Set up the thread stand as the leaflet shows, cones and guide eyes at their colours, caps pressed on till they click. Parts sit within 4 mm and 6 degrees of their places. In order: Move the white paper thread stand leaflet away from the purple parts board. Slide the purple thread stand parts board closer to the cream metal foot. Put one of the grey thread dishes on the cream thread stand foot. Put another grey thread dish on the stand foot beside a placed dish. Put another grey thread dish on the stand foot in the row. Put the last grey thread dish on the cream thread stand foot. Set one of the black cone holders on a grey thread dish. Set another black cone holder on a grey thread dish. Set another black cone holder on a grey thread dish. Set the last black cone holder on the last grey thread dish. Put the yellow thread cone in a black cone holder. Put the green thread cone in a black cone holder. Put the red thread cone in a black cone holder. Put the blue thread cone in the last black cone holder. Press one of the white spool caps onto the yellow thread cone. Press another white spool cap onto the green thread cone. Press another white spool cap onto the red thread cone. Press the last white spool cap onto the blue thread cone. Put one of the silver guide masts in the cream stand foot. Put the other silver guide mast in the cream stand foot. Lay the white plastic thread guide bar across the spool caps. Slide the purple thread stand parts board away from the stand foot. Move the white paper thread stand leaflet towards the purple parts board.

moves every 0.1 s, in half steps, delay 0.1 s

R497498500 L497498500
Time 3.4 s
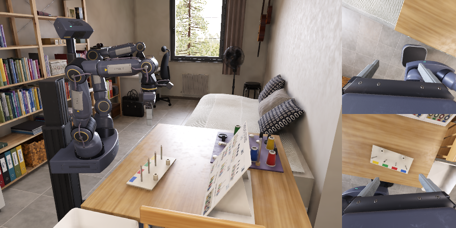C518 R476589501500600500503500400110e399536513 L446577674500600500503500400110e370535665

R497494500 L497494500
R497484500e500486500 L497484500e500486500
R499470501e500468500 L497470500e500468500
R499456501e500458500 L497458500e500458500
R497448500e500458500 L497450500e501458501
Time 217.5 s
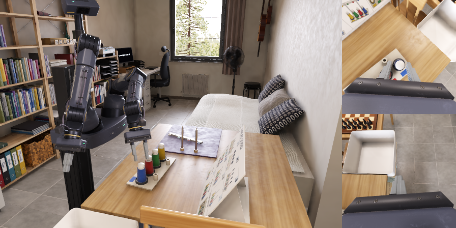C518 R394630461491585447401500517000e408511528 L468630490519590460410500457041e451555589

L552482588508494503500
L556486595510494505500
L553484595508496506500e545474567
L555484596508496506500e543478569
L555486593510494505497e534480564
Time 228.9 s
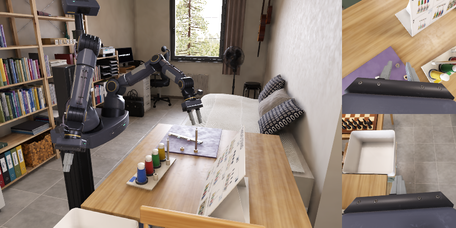C518 R394629462491585447401500517000e408511528 L535616562527588461417500444038e477542648

L499534501
L498552504
L498564504
L497570503e517536495
L497566503
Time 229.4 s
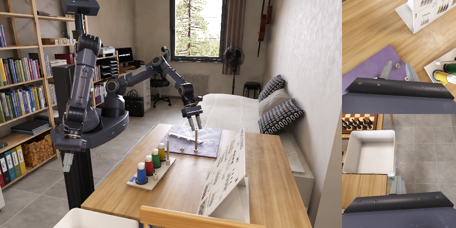C518 R394629462491585447401500517000e408511528 L535626562526588461417500444038e480546646

L498548504
L499530501
L499512501
hold
hold
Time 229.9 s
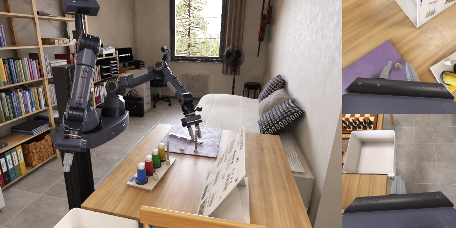C518 R394629462491585447401500517000e408510528 L535638562527588461417500444038e482552645

L499498501500500500462
hold
hold
hold
hold
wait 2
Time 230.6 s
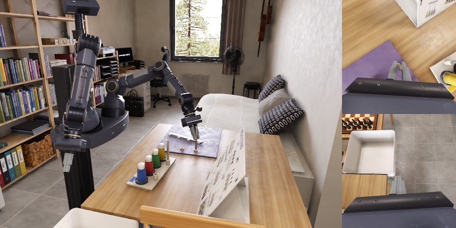C518 R394629462491585447401500517000e408510528 L535638562526588461417500444011e482552645

hold
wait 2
L499476501500502500500
L497452500
L488434489500504500500
L475430472500506500500
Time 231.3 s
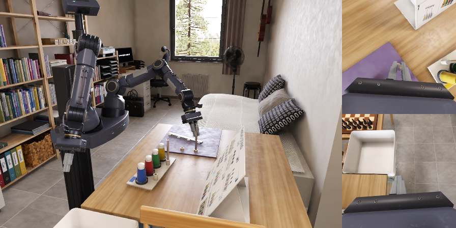C518 R394629462491585447401500517000e408510528 L535632562526588461417500444011e481550646

L457448447
L443474428500504500500
L435490416500506500500
L435494416500506500500e486504440
L434496414
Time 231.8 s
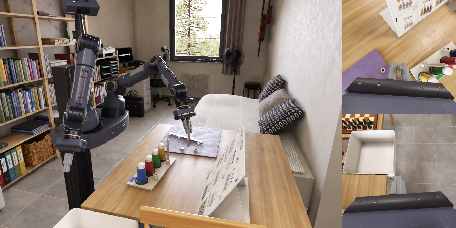C518 R394630461491585447401500517000e408511528 L521622544524588460414500449011e477543636

L434494414499504499500
L435494419499506499500
L435494419499506501500
L435496419499506501500
L432498416499506499500
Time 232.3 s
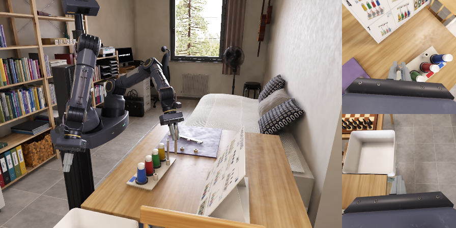C518 R394629461491585447401500517000e408511528 L504622520522588459412499453011e470545618

L432502416499506499500
L434504414500508500500e465538429
L439512420500506500500e465546432
L443518428
L457522450499502499500
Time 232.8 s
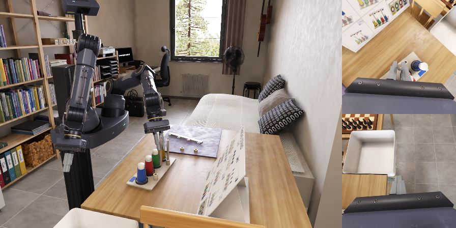C518 R394630461491585447401500517000e408510528 L486624497519589458409500458011e461553599

L476522473
L492512491
hold
hold
L498498504
hold
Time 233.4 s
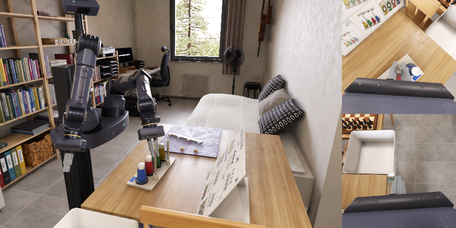C518 R394630462491585447401500517000e408511528 L482628491520588457409500459011e456559591

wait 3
L498504504
L498510504
L498514504
L498514504
hold
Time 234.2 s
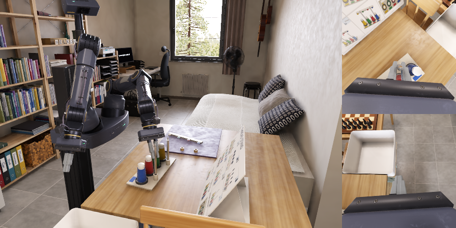C518 R394630461491585447401500517000e408511528 L482630491520588457409500459011e456559591

L497502503
hold
hold
L500512503
L500524503
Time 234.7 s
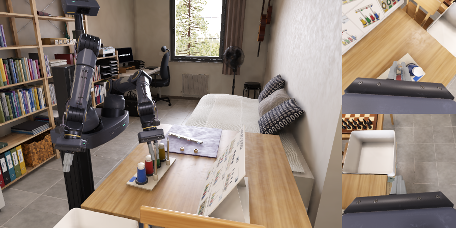C518 R394630461491585447401500517000e408511528 L482632491520588457409500459011e456560591

L498526504
L498520504500500500517
L498512504
hold
hold
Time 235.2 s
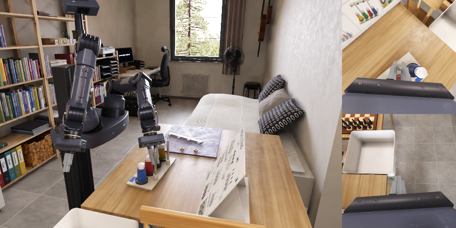C518 R394630461491585447401500517000e408510528 L482638491519588457409500459011e457563591

hold
L499498501
hold
hold
hold
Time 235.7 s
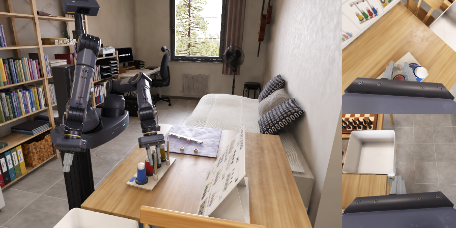C518 R394630461491585447401500517000e408511528 L482638491519588457409500459028e457563590

L498476504
L498452504
L495426510500498500500
L492414521501496501500
L487408536501492501500
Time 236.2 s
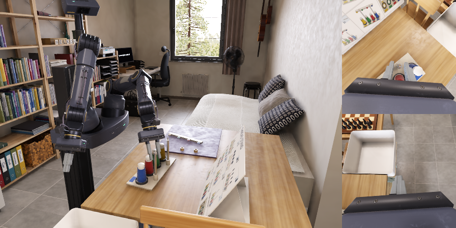C518 R394630461491585447401500517000e408511528 L482629492520588457409500458028e456558592

L486418547503488503500e501436540
L497436565503488503500e511438554
L510460583503488503500e518442565
L521484595503488503500
L530504602504484502500
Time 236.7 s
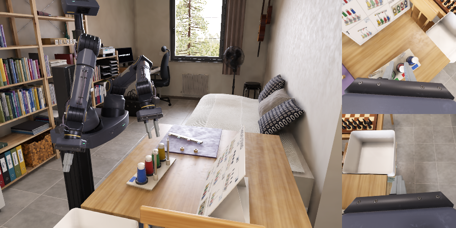C518 R394630461491585447401500517000e408510528 L481610507522589461414499450028e458539605

L536516602506482503500
L536520600504482504500
L537526598504484504500
L536528594503486503500
L538532595504486502500e516492553
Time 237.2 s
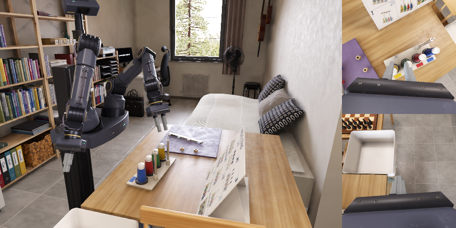C518 R394630461491585447401500517000e408511528 L490614533525591467422499437028e461529623

L538534595504486502500
L539534594503486503500
L536534591503486503500
L536536591504486502500
L538538593504486502518
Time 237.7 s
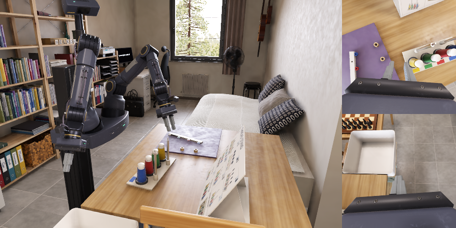C518 R394629462491585447401500517000e408511528 L501624558527593473432499427028e464527637

L535538590503486503500
L536540594503484503500
L535538590501490501500e518512543
L537542588501496501500e522518548
L535546590e520522546
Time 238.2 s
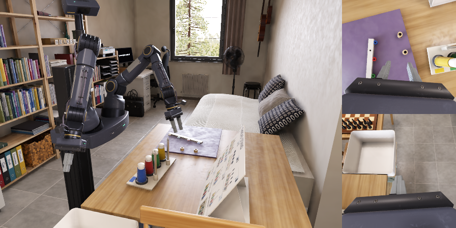C518 R394629461491585447401500517000e408511528 L511634583528594479441499419046e468528648

L532546587e519524545
L531544582e519526545
L529542574e518526541
L520532555e513522529
L512520537e509516519
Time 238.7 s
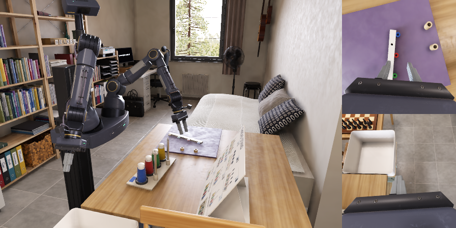C518 R394629462491585447401500517000e408511528 L520647605527594479441499419046e473535660

L505508517e505508509
Le503504503
hold
hold
hold
hold
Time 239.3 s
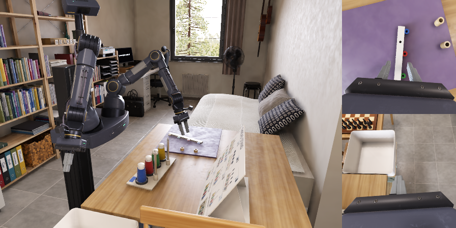C518 R394629462491585447401500517000e408511528 L522650610527594480442499419046e474537663

hold
L497500500
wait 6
L499514501
L499528501
L499530501
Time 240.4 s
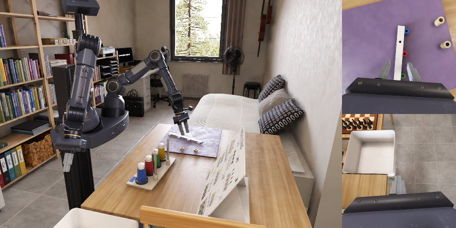C518 R394629462491585447401500517000e408511528 L522652610527594480442499419046e474537662

L497526500
L499514501
hold
L499498501
L499498501501498499464
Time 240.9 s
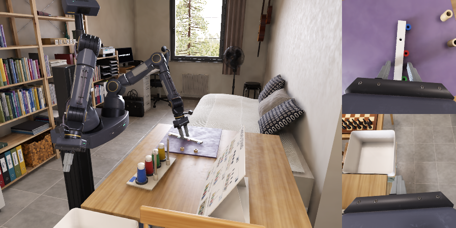C518 R394629462491585447401500517000e408511528 L522657610527594480442499419046e476540660

hold
hold
hold
hold
hold
